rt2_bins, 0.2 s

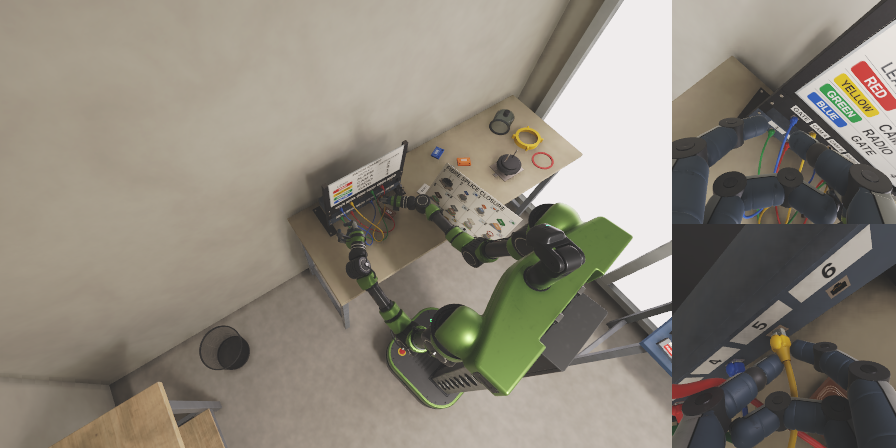R 724 -232 920, 72 4 -70, -45 -74 -51, 0, tips 0 -9 146, 12 14 147, -12 -22 98. L 660 94 1151, 81 -21 -55, 14 -83 53, 0, tips 0 13 146, 12 -21 146, -12 22 97. Base. Camera 146 537 2552, 35 -27 -89, -68 -73 -5

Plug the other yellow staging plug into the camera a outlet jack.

0 128 128 128 128 128 128 255 128 129 127 128 127 128 128 128 128 128 128 128 128 128 128 255 128 128 128 128 128 128 128 128 128 128 128 128
